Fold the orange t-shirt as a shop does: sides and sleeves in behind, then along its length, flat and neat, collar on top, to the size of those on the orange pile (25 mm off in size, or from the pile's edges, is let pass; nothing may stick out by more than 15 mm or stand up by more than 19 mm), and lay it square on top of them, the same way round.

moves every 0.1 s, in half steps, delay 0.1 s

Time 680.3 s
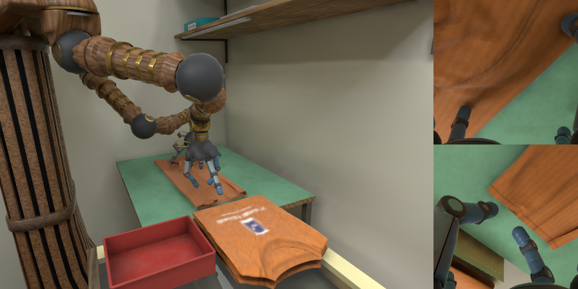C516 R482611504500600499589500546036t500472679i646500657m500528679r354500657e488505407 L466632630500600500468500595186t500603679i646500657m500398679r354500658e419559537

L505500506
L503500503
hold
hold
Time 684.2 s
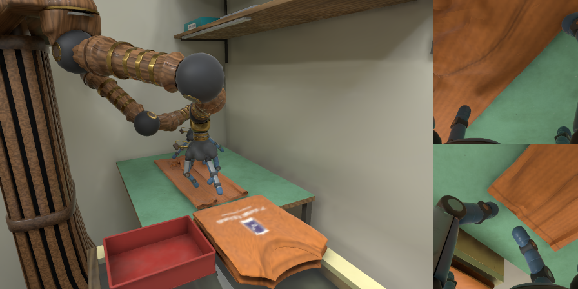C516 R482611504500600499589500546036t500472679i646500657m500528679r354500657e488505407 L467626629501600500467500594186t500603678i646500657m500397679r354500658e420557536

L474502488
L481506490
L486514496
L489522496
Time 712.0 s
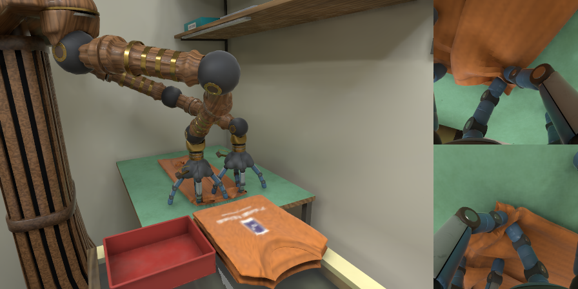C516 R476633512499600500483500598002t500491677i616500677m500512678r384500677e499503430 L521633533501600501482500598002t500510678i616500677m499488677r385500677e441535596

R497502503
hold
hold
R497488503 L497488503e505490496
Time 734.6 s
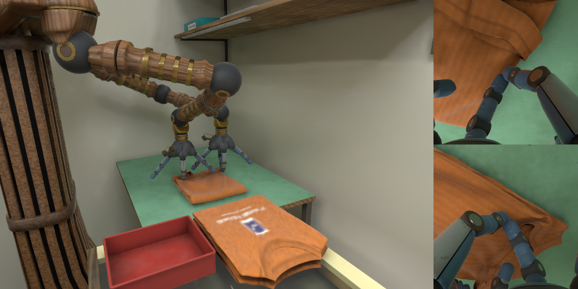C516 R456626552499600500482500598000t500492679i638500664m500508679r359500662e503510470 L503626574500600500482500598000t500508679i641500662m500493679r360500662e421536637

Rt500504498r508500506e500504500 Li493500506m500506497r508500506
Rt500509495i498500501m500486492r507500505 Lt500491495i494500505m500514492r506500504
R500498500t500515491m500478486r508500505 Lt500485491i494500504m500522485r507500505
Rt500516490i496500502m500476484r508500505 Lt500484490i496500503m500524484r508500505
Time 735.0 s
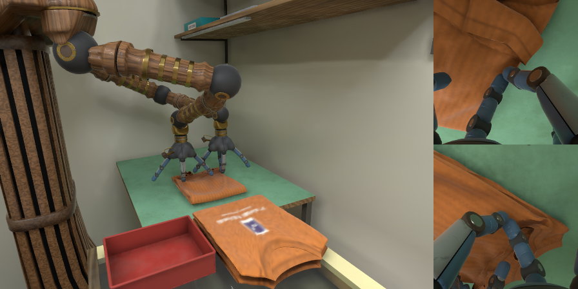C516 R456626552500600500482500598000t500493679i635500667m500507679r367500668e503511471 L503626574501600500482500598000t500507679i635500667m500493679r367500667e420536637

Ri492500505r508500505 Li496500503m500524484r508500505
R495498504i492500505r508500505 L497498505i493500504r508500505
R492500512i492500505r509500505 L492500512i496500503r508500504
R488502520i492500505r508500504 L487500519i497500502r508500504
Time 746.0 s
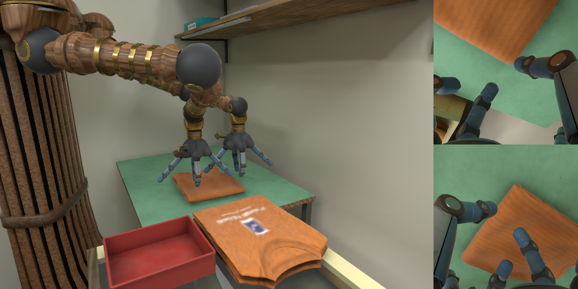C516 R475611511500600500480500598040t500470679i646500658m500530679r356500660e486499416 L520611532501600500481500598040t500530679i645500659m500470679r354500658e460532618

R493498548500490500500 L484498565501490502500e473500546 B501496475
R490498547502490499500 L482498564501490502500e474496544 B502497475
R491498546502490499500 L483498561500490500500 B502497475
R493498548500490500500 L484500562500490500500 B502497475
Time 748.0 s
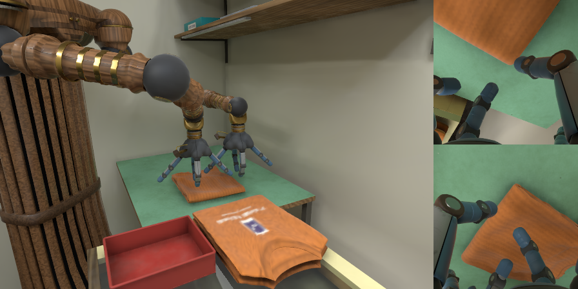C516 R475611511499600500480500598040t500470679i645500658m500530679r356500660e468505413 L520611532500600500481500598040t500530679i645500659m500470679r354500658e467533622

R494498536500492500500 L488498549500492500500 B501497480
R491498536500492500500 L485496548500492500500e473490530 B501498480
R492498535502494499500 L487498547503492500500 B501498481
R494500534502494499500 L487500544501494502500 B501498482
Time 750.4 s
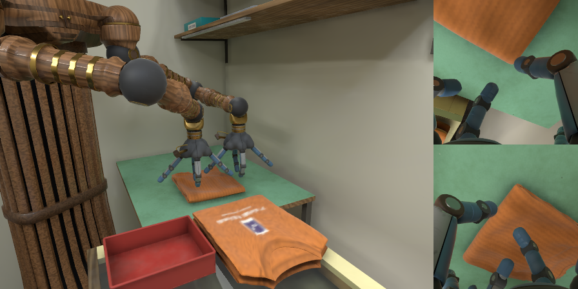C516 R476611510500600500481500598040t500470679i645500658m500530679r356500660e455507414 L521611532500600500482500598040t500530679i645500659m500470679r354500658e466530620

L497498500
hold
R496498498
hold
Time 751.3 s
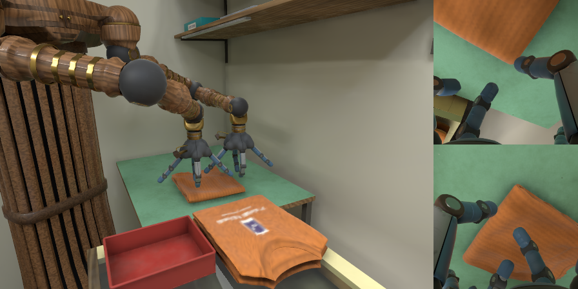C516 R475613511499600500481500598040t500470679i645500658m500530679r356500660e455508414 L520613532500600500482500598040t500530679i645500659m500470679r354500658e466531620

R497520503 L496520495
R500522503 L495524497
R498524501 L495526497500498500500
R496524501 L496526498
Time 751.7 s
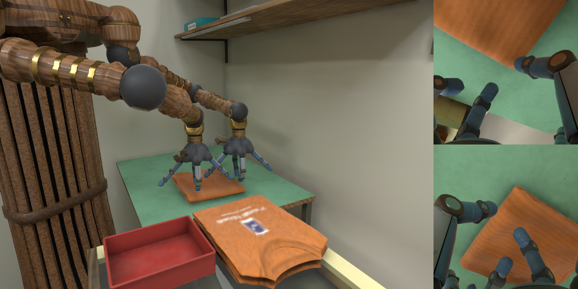C516 R476617511499600500481500598040t500470679i645500658m500530679r356500660e454512416 L520618531500600500481500598040t500530679i645500659m500470679r354500658e465534619

R497526503500498497500 L497526497
R498526501e499510511 L496526498
R497526500 L496526498
R497524500500500500500 L497526500
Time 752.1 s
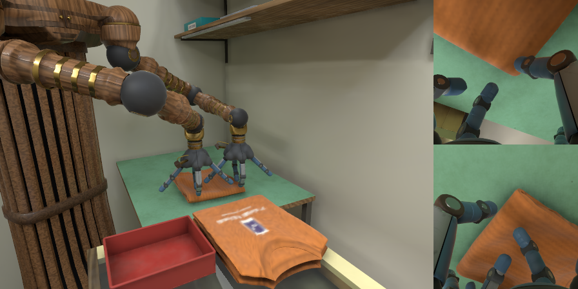C516 R476623512500600500480500598040t500470679i645500658m500530679r356500660e454514417 L520624531500600500481500598040t500530679i645500659m500470679r354500658e464537617

R496524498 L496526498
R497522497 L496524498
R499520498 L497522500
R499518498 L500518500
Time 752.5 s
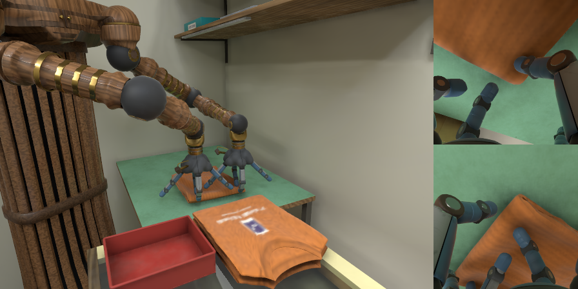C516 R476629511500600500480500598040t500470679i645500658m500530679r356500660e453518418 L520630531500600500481500598040t500530679i645500659m500470679r354500658e464539616

R497514500 L497516500
R497508500
L497504500
Rm501500500 Lt500502501
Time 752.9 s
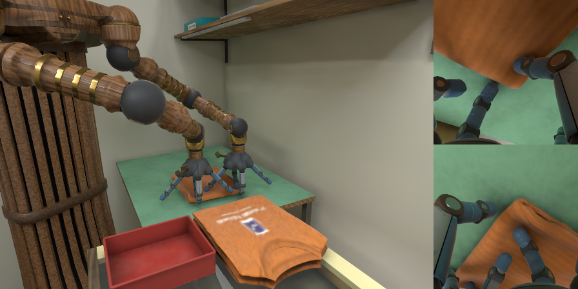C516 R476632512500600500480500598039t500470679i645500658m500529679r356500660e452519419 L520632531500600500481500598039t500528678i645500659m500470679r354500658e464540616

hold
hold
R499498496m500501501 Lt500503502
R499498493
R501500492
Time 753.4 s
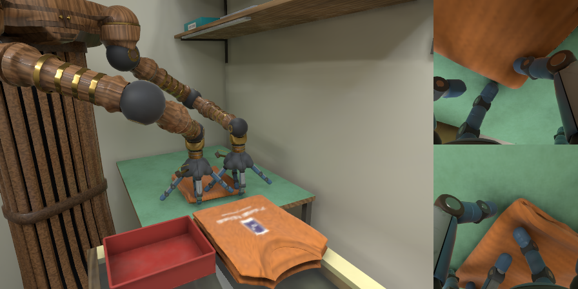C516 R476631511500600500480500598040t500470679i645500658m500530679r356500660e452519418 L520632531500600501481499598039t500528678i645500659m500470679r354500658e464540616

R502500490 Lt500504502
R504500489
R504500489e502494499
R501500489 Lt500504502
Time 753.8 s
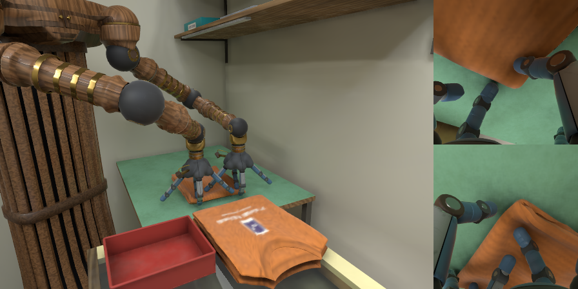C516 R477632509500600500480500598041t500470679i645500658m500531679r356500660e452519417 L520632531500600501481499598039t500529678i645500659m500470679r354500658e464540616

R501500489
R503500487
R504500489m500498499 Lt500505502
R502500490
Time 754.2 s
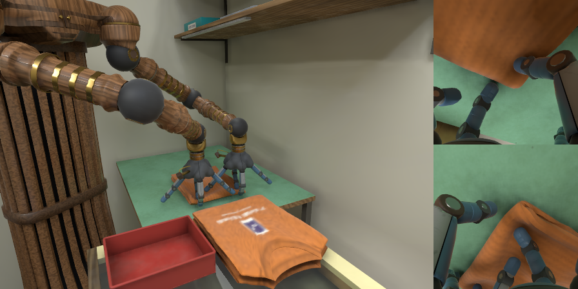C516 R478631507500600500480500598041t500470679i645500658m500531680r356500660e452518415 L520632531500600501481499598039t500529678i645500659m500470679r354500658e464540616

R502500490
R502500490
R502500493
hold
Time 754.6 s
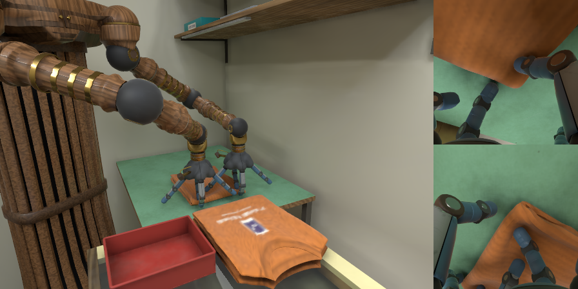C516 R479632505500600500480500598040t500470679i645500658m500530679r356500660e452518413 L520632531500600501481499598040t500529678i645500659m500470679r354500658e464540616

hold
Rm500498499 Lt500505503
hold
R497498497
R497492497 L497504500
R497486500
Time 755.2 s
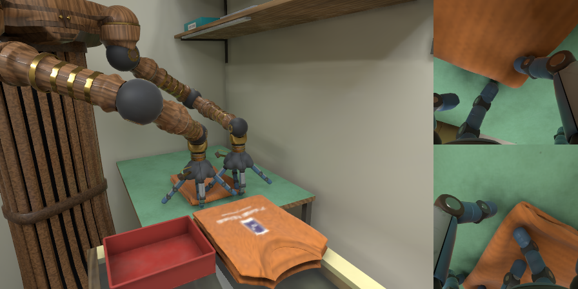C516 R479631505500600500480500598039t500470679i645500658m500530678r356500660e452518413 L520632531500600501481499598039t500529679i645500659m500470679r354500658e464540616

R498482501 L497504500500500500500
R497482500 Lt500506502
R497484500m500500501 L497504500501500502500
R497488500m500501501
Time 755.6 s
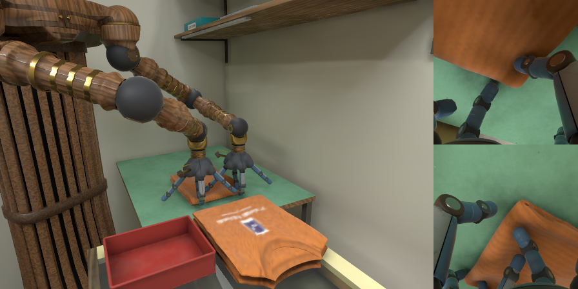C516 R479628505500600500480500598039t500470679i645500658m500529678r356500660e452516412 L520632531500600501481498598040t500530679i645500659m500470679r354500658e465540615

R494492502504500502500
R489496506505500503500 L497504500500498500500
R486498509507500502500e498504494 L497504500503498500500
R485498507508500504500e498506494 Lt500505501
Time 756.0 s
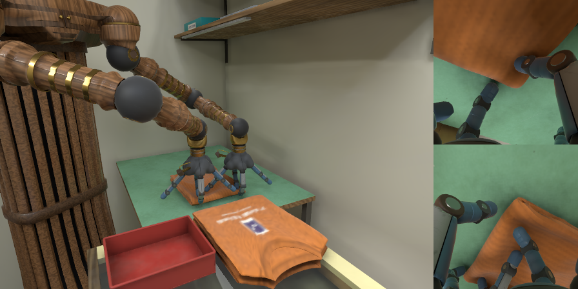C516 R477627506499600504480496598039t500470679i645500658m500529679r356500660e452517411 L520632531499600504480496598040t500530679i645500659m500470679r354500658e466540614

R488500505 L496504501501502502500
R494504502
R496508501 L497502500501500502500t500504502
R497512500
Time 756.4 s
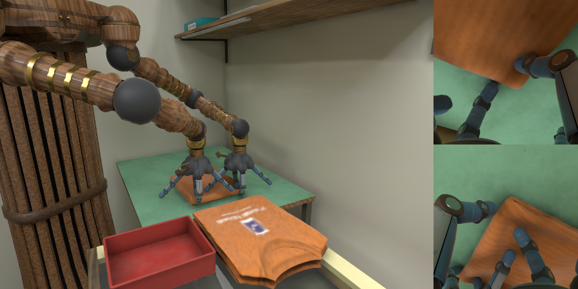C516 R476628507497600506480494598039t500470679i645500658m500529679r356500660e452518410 L520633531498600505481495598041t500531678i645500659m500470679r354500658e467540613

R497516500
R496518498 L496502501500500500500
R497518497
R499514498 L497502500501500502500
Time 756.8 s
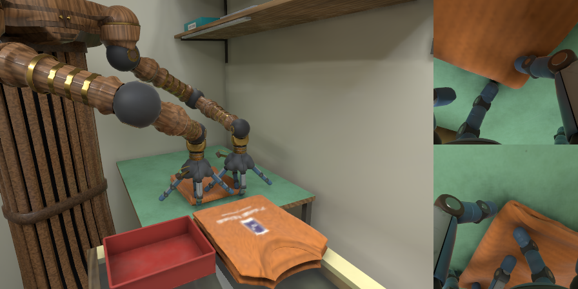C516 R476631507497600506480494598039t500470679i645500658m500529679r356500660e451520411 L520633531497600506481494598041t500530679i645500659m500470679r354500658e468540613

R497508500 Lt500503502
hold
Lt500503502
R499502498500500500500
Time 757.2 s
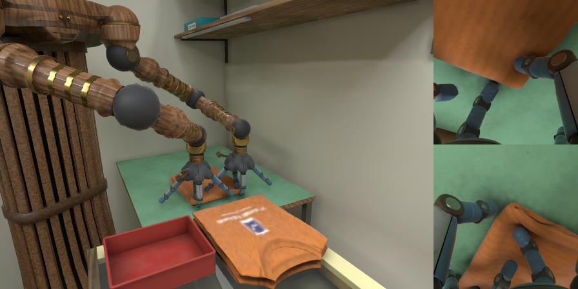C516 R476633507497600506480493598039t500470679i645500658m500529678r356500660e451521411 L520633531497600507481493598040t500530679i645500659m500470679r354500658e468540612

Rm499502500 Lt500503502
hold
Rt500502500m499498500r498500498 Lt500498501m500503500
R497502500t500504500 L497502503t500494500m500505500
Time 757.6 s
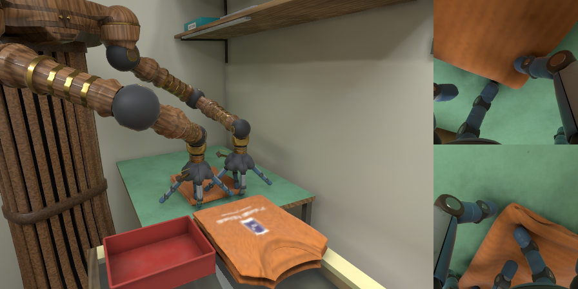C516 R476633507497600506480493598039t500471679i645500658m500529678r357500660e451521411 L520633531497600507481493598039t500529679i645500659m500471679r354500658e468540612

Rt500504500m500497501 Lt500494500m500505500
R497502500t500504501m500497501r497500497 Lt500493500m500506500
Rt500504500m500496500 Lt500499500m500506500
Rt500505500m500496500 Lm500506499
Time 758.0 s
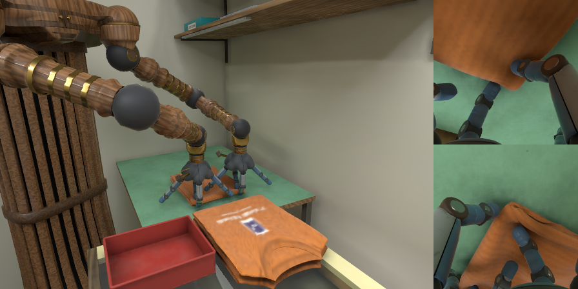C516 R476632507497600507480493598031t500476679i645500658m500526679r358500661e451521411 L520632531497600507481493598027t500523680i645500659m500476680r354500658e468539613

Rt500506500m500495500 L497504497499500498500t500501499m500507499
Rt500505500m500501500 Lm500506499
Rt500505500 Lm500506500
Rt500506500 Lm500506499
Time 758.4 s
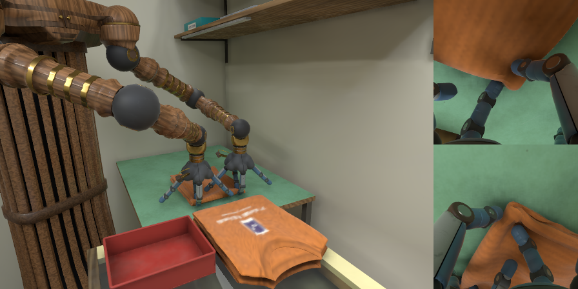C516 R476633507497600507480493598024t500482679i645500658m501526679r358500661e451521411 L520633531497600507481493598023t500524679i645500659m500482680r354500658e468540613

Rt500505500 Lm500507499
Rt500506500 Lm500507499
Rt500506500 Lm501506499
Rt500506500 Lm501507499
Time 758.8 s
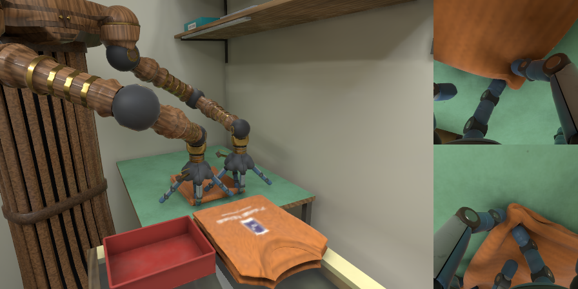C516 R476633507497600507480493598017t500489680i645500658m501527678r358500661e451521411 L520633531497600507481493598017t500524679i645500659m499488680r354500658e468540613

Rt500506499 Lm501507499
Rt500507500 Lm500507501
Rt500506499m499496499 Lm500507500
Rt500509493i497500502m499486494r499500499 Lt500497499i501500499m500508497
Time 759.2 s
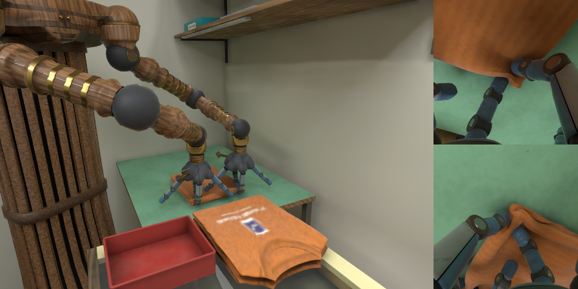C516 R476633507497600507480493598011t500496680i645500658m501527678r358500661e451521411 L520633531497600507481493598012t500525679i645500659m500493682r354500658e468540613

Rt500514489i493500506m499478489r503500503 Lt500491496i498500501m500514489r503500503
Rt500513490i491500508m500479489r507500505 Lt500485493i495500504m500521484r507500506
Rt500512492i492500506r508500506 Lt500485493i492500506m500520485r509500508
R497500500i494500504r508500506 L497502500t500487493i494500505m500518487r508500506
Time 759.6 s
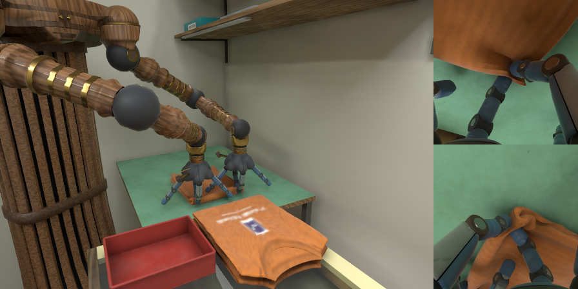C516 R476633507497600506480493598003t500499677i635500667m500521676r365500666e451521411 L520633531497600507481493598003t500521677i635500666m500498677r360500663e468540613

R497500503i494500504r508500505 L498500501i496500503m500519487r508500506
Ri494500504 L497500503i498500501r507500505
R497502503i493500504r503500502 L497502503
R495502504r506500503 L498502504i498500501
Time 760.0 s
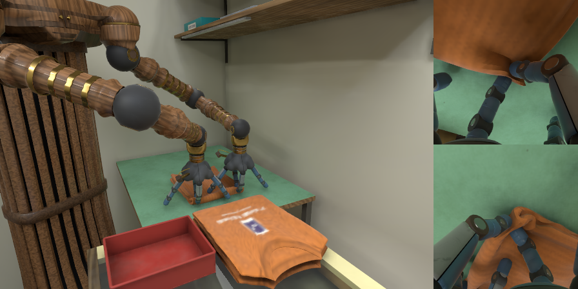C516 R476633508497600506480493598003t500499677i627500672m500521676r373500672e451521411 L520633531497600507481493598003t500521677i630500670m500498677r372500672e468540613

R495500504i496500502 L497500505i495500503r499500499
R495500504i496500502r504500502 L497500505i494500503
Ri496500502r504500502 L497502505i495500503
R497502503i496500502r504500502 Li495500502
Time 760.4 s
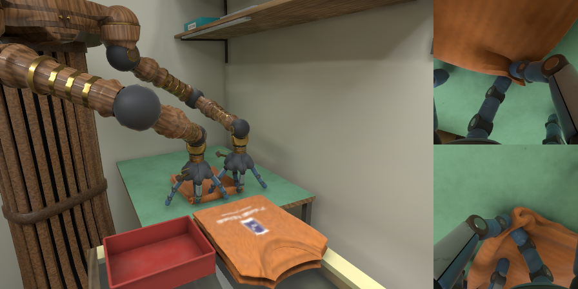C516 R476633508497600506480493598003t500499677i622500675m500521676r378500675e451521412 L520633532497600506481493598003t500521677i624500673m500498677r376500674e467539614

R497500503i497500501 L498500504i495500502
R495500504i497500501r503500501 Li496500502
Ri497500501 L497502503i495500502
Ri497500501r502500501 L497502503i495500502
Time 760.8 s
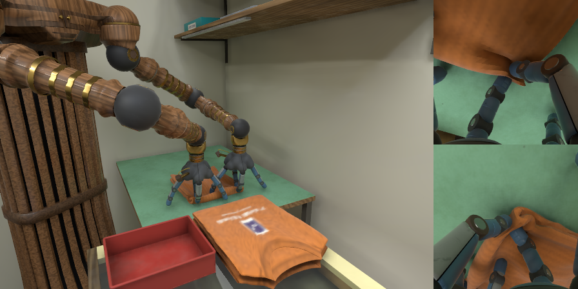C516 R475633509497600506480493598003t500499677i617500676m500521676r383500677e451522412 L520633533497600506481493598003t500520677i618500676m500498677r376500674e467539614

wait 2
Rr501500500
hold
R498494501e504492505 L497494503
R497482503e505486503 L497482503
R496472501499500498500e504484499 L497472500499500498500
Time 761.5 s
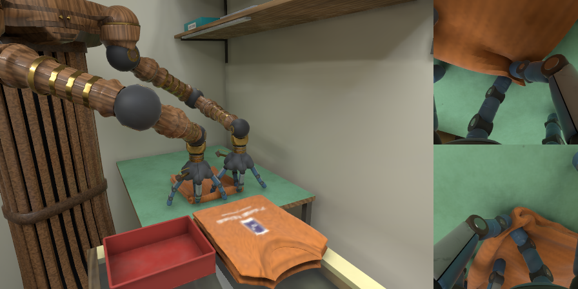C516 R476632509497600506480493598002t500499677i615500677m500521676r385500677e451520413 L519632533497600506481493598003t500521677i616500677m500498677r376500674e467539615

R496466501e506480501 L497464500
R496462501 L497462500497500500500
R496460501497500500500 L497460500497500500500
R497458503 L497458500497500500500
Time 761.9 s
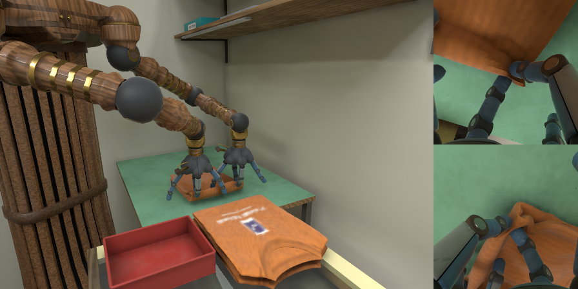C516 R475625510498600505480494598002t500499677i615500677m500521676r385500677e453515412 L519625533498600505481495598003t500521677i616500677m500498677r376500674e466536617

R497456503497500500500 L498454501
R495456504496500498500 L497456503499500498500e502478512
R495456504 L496456501497500497500e500478513
R495456504497500500500 L496456501496500498500
